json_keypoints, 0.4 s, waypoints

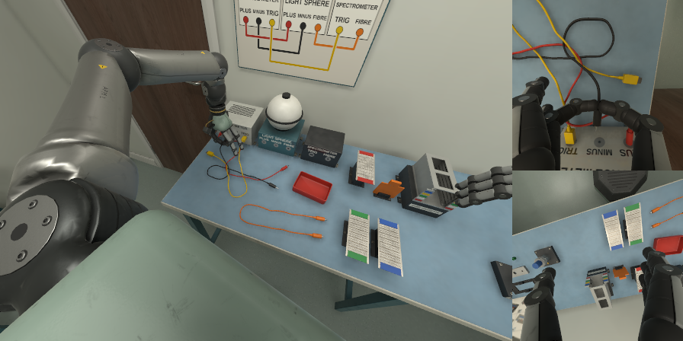R 495 -260 1170, 0 0 -100, 0 100 0, 126, tips 0 -75 145, 23 74 147, 0 74 147, -23 74 147. L 534 482 918, -12 -8 -99, -9 99 -7, 0, tips 0 11 129, 23 -78 145, 0 -7 131, -23 -78 145. Base. Head 33 51. Camera 118 43 1476, 52 34 -78, 55 -84 0
{"right": {"points": [495.4, -259.4, 1290.3, 495.3, -332.6, 1170.4, 495.4, -186.5, 1170.3], "thumb": [0.0, -75.3, 145.1], "index": [23.0, 73.6, 146.7], "middle": [0.0, 73.6, 146.7], "ring": [-23.0, 73.6, 146.7]}, "left": {"points": [547.7, 491.3, 1036.9, 532.8, 491.8, 917.4, 534.6, 471.9, 918.7], "thumb": [0.0, 10.6, 128.7], "index": [23.0, -77.9, 144.8], "middle": [0.0, -6.6, 130.8], "ring": [-23.0, -78.2, 144.5]}, "base": [0.0, 0.0, 0.000], "head": [0.577, 0.893]}

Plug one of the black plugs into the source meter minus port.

{"right": {"points": [496.3, -259.5, 1289.9, 496.0, -332.6, 1170.0, 496.0, -186.5, 1169.9]}, "left": {"points": [576.6, 497.9, 1015.9, 561.4, 497.1, 896.5, 565.0, 477.5, 897.8], "thumb": [0.0, 2.8, 123.8], "index": [23.0, -77.7, 144.6], "middle": [0.0, 5.3, 122.7], "ring": [-23.0, -77.8, 144.7]}}
